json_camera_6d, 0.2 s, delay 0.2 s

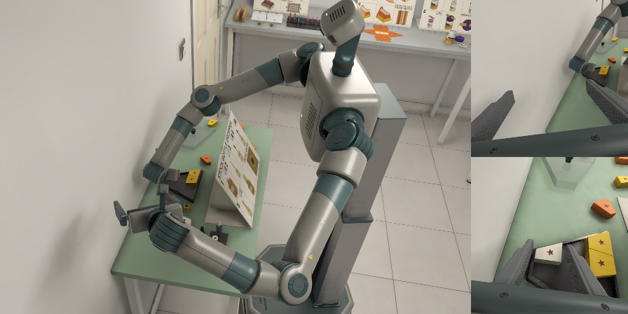R -286 72 1847, 8 5 100, 99 14 -9, 58. L -260 123 1171, -43 -18 88, 90 -15 41, 128. Base. Camera 1350, 5 -74 -67
{"right": {"position": [-0.286, 0.072, 1.847], "rotation": [0.147, -0.988, 0.040, 0.986, 0.143, -0.089], "gripper": 0.058}, "left": {"position": [-0.260, 0.123, 1.171], "rotation": [-0.062, -0.971, -0.231, 0.901, -0.154, 0.406], "gripper": 0.128}, "base": [0.000, 0.000, 0.000]}

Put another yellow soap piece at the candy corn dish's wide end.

{"right": {"position": [-0.278, 0.031, 1.849], "rotation": [0.084, -0.993, 0.082, 0.996, 0.083, -0.017], "gripper": 0.058}, "left": {"position": [-0.260, 0.123, 1.170], "rotation": [-0.062, -0.971, -0.231, 0.901, -0.154, 0.405], "gripper": 0.128}, "base": [0.000, 0.000, 0.000]}
